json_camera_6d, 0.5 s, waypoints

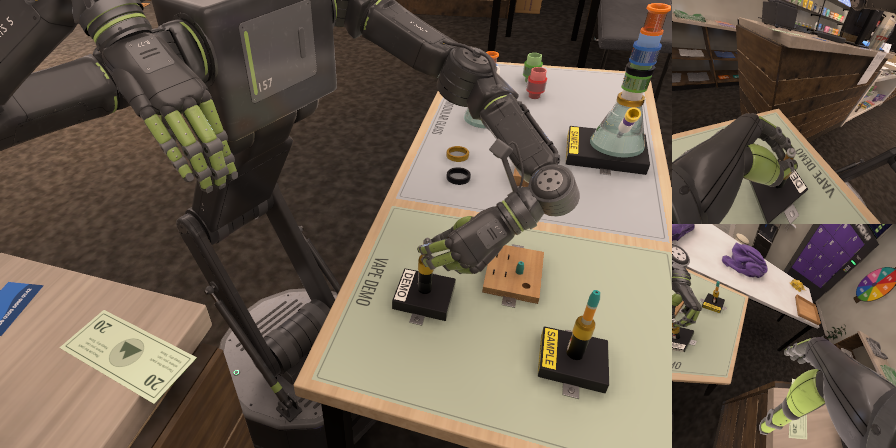R -163 -81 611, 7 77 63, 72 40 -57, 96, tips 15 -12 123, 21 106 124, 4 106 125, -13 107 122, -28 104 102. L 160 45 903, -55 28 78, 60 -52 61, 6, tips 19 -34 124, 24 -55 125, 6 -55 123, -10 -43 56, -22 -42 51. Base. Camera 738, -7 -78 -63
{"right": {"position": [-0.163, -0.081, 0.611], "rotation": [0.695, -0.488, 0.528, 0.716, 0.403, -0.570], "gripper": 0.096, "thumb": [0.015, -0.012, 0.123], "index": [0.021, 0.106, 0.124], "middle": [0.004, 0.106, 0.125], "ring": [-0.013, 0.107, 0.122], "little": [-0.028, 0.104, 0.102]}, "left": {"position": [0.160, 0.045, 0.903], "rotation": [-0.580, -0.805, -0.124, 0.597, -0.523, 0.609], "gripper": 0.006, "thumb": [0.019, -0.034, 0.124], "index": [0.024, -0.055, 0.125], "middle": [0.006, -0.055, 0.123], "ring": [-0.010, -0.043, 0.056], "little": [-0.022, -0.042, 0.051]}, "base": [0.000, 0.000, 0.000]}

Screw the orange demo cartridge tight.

{"right": {"position": [-0.163, -0.081, 0.611], "rotation": [0.695, -0.489, 0.528, 0.716, 0.404, -0.569], "gripper": 0.096, "thumb": [0.015, -0.012, 0.123], "index": [0.021, 0.106, 0.124], "middle": [0.004, 0.106, 0.125], "ring": [-0.013, 0.107, 0.122], "little": [-0.028, 0.104, 0.102]}, "left": {"position": [0.163, 0.038, 0.899], "rotation": [-0.584, -0.803, -0.120, 0.603, -0.528, 0.598], "gripper": 0.013, "thumb": [0.019, -0.029, 0.124], "index": [0.024, -0.059, 0.125], "middle": [0.006, -0.059, 0.123], "ring": [-0.011, -0.042, 0.056], "little": [-0.022, -0.042, 0.051]}, "base": [0.000, 0.000, 0.000]}
